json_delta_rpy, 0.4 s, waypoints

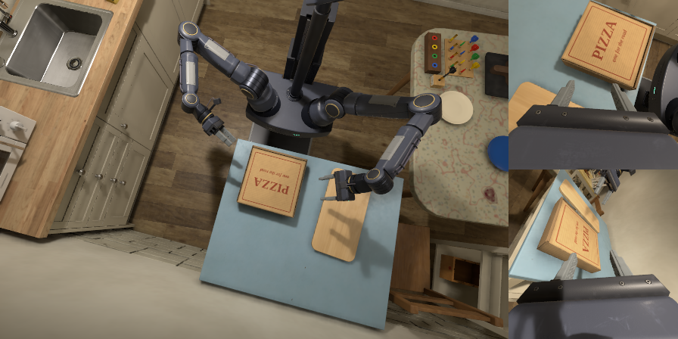R 369 -224 1017, 44 86 -27, 54 -1 84, 62. L 473 190 1018, 16 -56 -81, -96 -28 0, 70. Base. Camera 647 -54 1969, -19 -5 -98, -24 97 0

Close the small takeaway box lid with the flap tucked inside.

{"done": true}
